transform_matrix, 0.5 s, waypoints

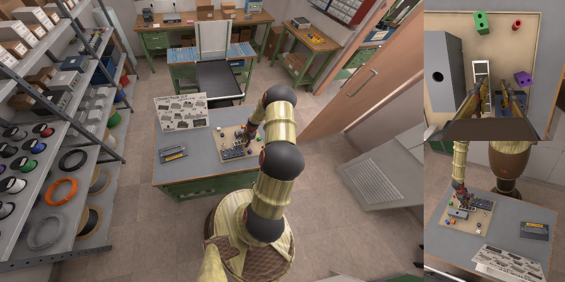R 568 -224 43, -1 0 -100, -100 -6 1, 30. Base. Camera 48 173 1028, 52 -12 -85, -22 -98 0
matrix: 0.058 -0.998 -0.006 0.568 -0.998 -0.058 0.001 -0.224 -0.002 0.006 -1.000 0.043; gripper: 0.030
base: 0.000 0.000 0.000

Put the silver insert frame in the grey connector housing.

matrix: 0.058 -0.998 -0.008 0.582 -0.998 -0.058 0.001 -0.218 -0.001 0.008 -1.000 0.064; gripper: 0.050
base: 0.001 0.000 0.000
